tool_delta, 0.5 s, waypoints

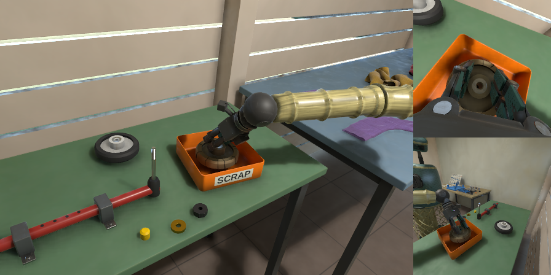R 81 539 818, -38 78 50, 80 0 60, 45. Camera 628, 5 54 84, 100 -9 0

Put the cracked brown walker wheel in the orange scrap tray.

R492499509500500500490
